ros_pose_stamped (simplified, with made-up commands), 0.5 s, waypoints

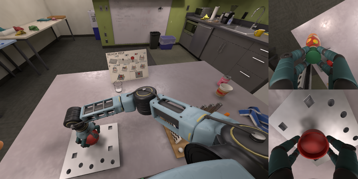R 416 104 841, 0 0 -100, -60 80 0, 65, tips 19 -40 131, 19 40 131, -19 43 131, -19 -42 131. L 491 471 1146, 0 0 -100, 74 -67 0, 16, tips 19 16 130, 19 -16 130, -19 -13 130, -19 12 130. Base. Camera 128 -32 1425, 64 -31 -70, -43 -90 0
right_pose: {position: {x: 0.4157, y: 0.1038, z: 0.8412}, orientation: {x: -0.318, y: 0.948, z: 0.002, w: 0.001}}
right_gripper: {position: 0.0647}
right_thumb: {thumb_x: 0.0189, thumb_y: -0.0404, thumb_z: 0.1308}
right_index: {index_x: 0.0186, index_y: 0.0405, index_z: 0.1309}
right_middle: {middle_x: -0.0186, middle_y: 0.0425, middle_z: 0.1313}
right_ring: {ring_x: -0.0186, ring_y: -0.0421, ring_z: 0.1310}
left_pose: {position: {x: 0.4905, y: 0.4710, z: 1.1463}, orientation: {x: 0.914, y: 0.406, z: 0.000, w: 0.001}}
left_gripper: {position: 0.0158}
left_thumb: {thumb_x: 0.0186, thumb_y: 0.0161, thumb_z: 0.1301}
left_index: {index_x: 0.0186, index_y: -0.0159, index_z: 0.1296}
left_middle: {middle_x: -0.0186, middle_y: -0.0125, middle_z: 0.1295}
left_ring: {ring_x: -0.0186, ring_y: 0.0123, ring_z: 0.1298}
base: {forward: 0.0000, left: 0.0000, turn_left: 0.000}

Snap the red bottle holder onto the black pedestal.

right_pose: {position: {x: 0.4160, y: 0.1031, z: 0.8415}, orientation: {x: -0.318, y: 0.948, z: 0.002, w: 0.001}}
right_gripper: {position: 0.0731}
right_thumb: {thumb_x: 0.0193, thumb_y: -0.0455, thumb_z: 0.1306}
right_index: {index_x: 0.0186, index_y: 0.0455, index_z: 0.1309}
right_middle: {middle_x: -0.0186, middle_y: 0.0474, middle_z: 0.1311}
right_ring: {ring_x: -0.0186, ring_y: -0.0473, ring_z: 0.1308}
left_pose: {position: {x: 0.4905, y: 0.4709, z: 1.1479}, orientation: {x: 0.914, y: 0.406, z: 0.001, w: 0.000}}
left_gripper: {position: 0.0004}
left_thumb: {thumb_x: 0.0174, thumb_y: -0.0088, thumb_z: 0.1172}
left_index: {index_x: 0.0236, index_y: 0.0201, index_z: 0.1056}
left_middle: {middle_x: -0.0126, middle_y: 0.0155, middle_z: 0.1125}
left_ring: {ring_x: -0.0126, ring_y: -0.0167, ring_z: 0.1119}
base: {forward: 0.0002, left: 0.0002, turn_left: 0.000}
